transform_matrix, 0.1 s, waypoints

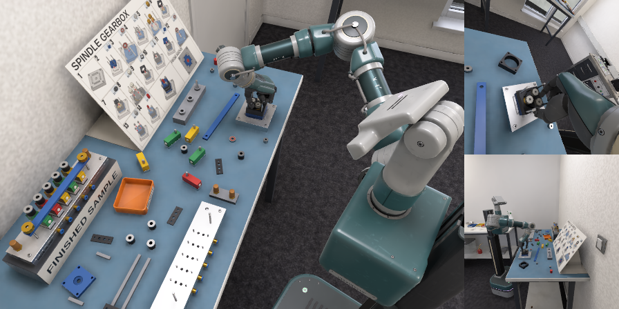R 514 -286 80, -1 1 -100, -49 -87 -1, 14, tips 15 26 124, 15 67 125, 7 43 72, -10 40 64, -21 39 59. Base. Camera 86 461 915, 35 -50 -79, -81 -58 0
matrix: 0.869 -0.494 -0.006 0.514 -0.494 -0.869 0.011 -0.286 -0.011 -0.006 -1.000 0.080; gripper: 0.014; thumb: 0.015 0.026 0.124; index: 0.015 0.067 0.125; middle: 0.007 0.043 0.072; ring: -0.010 0.040 0.064; little: -0.021 0.039 0.059
base: 0.000 0.000 0.000

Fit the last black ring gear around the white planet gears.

matrix: 0.871 -0.492 -0.009 0.513 -0.492 -0.871 0.004 -0.287 -0.010 0.001 -1.000 0.080; gripper: 0.013; index: 0.015 0.066 0.125; ring: -0.010 0.040 0.066; little: -0.021 0.040 0.059
